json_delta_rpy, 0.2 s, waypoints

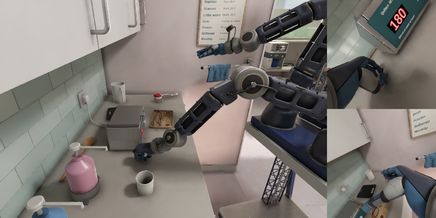R 525 -363 415, 93 -10 -36, -14 -99 -8, 81, tips 13 -10 103, 18 89 104, 3 90 105, -11 90 102. L 873 -137 8, 24 -13 -96, -85 45 -28, 0, tips 15 -37 88, 15 -53 90, 6 -37 57, -8 -34 51. Camera 912 493 562, -20 -88 -44, -98 22 0

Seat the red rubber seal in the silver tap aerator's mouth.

{"right": {"position": {"x": 0.1, "y": 0.0, "z": 0.0}, "rotation": {"roll": 0.0, "pitch": -0.1, "yaw": 0.0}}, "left": {"position": {"x": -0.4, "y": 1.0, "z": -3.3}, "rotation": {"roll": 1.0, "pitch": 1.5, "yaw": 0.0}, "thumb": {"thumb_x": 0.0, "thumb_y": 3.1, "thumb_z": 0.1}, "index": {"index_x": 0.0, "index_y": -2.8, "index_z": 0.1}, "middle": {"middle_x": 0.0, "middle_y": 0.0, "middle_z": 0.1}, "ring": {"ring_x": 0.0, "ring_y": 0.0, "ring_z": 0.1}}}
